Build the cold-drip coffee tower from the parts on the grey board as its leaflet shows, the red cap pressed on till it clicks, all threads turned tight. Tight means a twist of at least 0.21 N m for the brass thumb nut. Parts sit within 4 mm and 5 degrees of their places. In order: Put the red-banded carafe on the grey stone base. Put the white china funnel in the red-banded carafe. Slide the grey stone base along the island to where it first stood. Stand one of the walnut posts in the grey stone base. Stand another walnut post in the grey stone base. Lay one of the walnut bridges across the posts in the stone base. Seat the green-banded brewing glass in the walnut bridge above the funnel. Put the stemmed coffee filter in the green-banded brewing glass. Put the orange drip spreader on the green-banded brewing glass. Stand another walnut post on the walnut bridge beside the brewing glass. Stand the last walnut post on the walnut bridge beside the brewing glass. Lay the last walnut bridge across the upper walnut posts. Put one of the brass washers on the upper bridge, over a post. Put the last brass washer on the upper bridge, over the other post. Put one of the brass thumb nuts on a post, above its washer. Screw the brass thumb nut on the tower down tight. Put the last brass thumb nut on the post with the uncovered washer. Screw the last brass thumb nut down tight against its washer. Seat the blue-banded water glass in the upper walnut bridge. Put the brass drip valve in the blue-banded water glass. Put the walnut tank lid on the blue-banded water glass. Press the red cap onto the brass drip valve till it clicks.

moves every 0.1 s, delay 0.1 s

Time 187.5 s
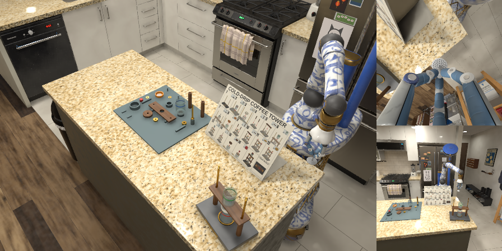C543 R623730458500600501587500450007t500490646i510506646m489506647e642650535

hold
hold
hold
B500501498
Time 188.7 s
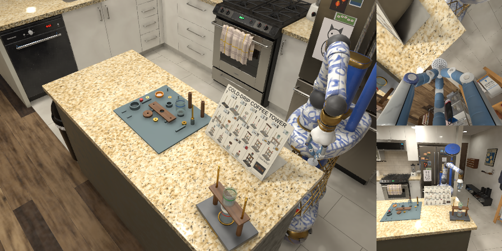C543 R623730457501600500582499443007t500490646i510506646m489506647e648650532

B491530465
B490532462
B490534459
Ri493496497m509495495 B489537456
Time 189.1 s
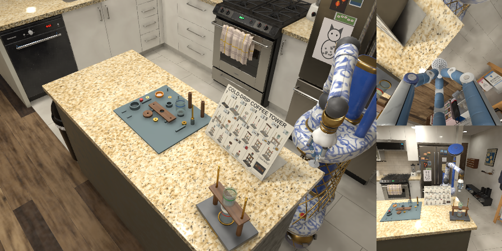C543 R624730454501600500576499435007t500490646i510506646m489506647e655650527

B488540453
B488541451
B488542450
B487544449
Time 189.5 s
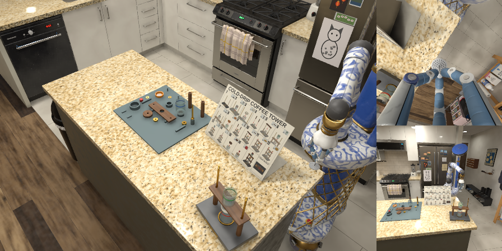C543 R623730452501600500566499425007t500490646i511506647m489506647e665650519

B487545447
B487546445
B487547445
B486547445
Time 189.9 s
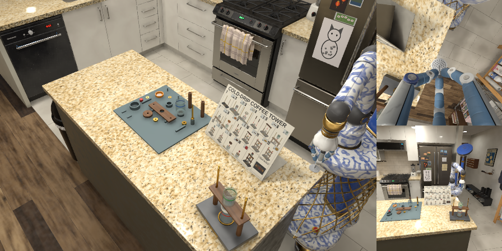C543 R623730449501600500554499416007t500490646i511506647m489506647e674650509

B486547444
B486547444
B487546445
B487546446
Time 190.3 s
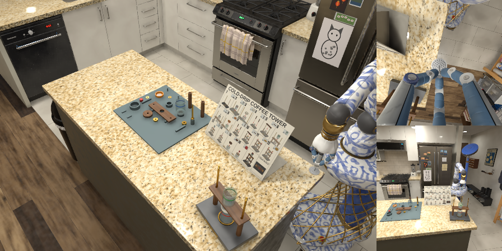C543 R622730445501600500539499408007t500490646i511506647m489506647e682650497

B487545447
B487544448
B488543449
B488541451
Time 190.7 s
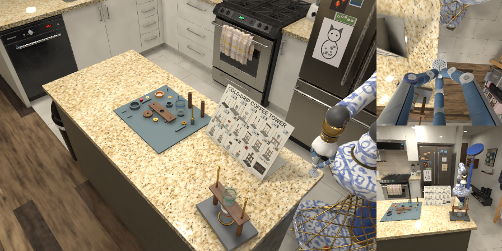C543 R620730443501600499525499403007t500490646i511506647m489506647e688650484

B488539453
B489537456
B490536459
Rt500506497i492496495m509496495 B490533462
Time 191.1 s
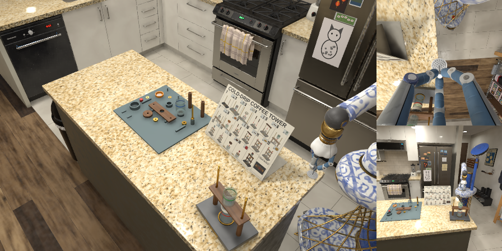C543 R618730441501600499511499401007t500490646i511506647m489506647e691650472

B491530464
B492527467
B492525471
B493521475
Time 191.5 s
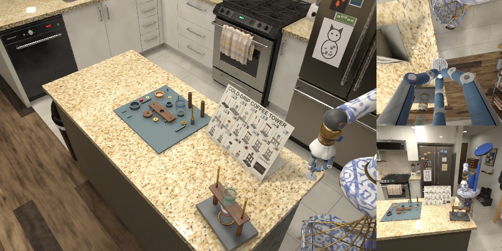C543 R617730439501600499501499400007t500490646i510506646m489507646e692650463

B494518478
B495515482
B496512486
B497508490
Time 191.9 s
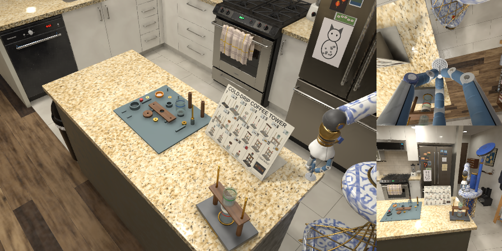C543 R616730438501600499496499400007t500490646i511506646m489507646e693650457

B498505494
B500503496
B503508491
B507518480
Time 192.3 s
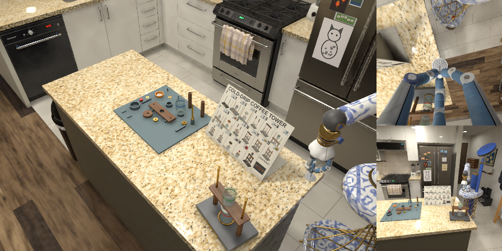C543 R615730438500600499493499400007t500490646i511506646m489507646e693650455

B511530466
B515539455
B518547445
B521553438
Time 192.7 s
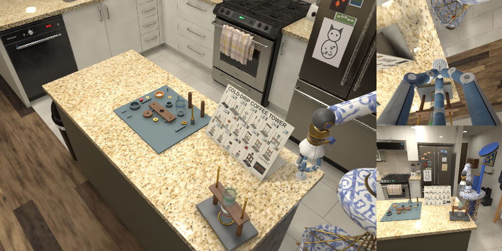C543 R605730440500600499483499402007t500490646i511506646m489507646e685650450

B523557433
B524557433
B523556434
B521552439
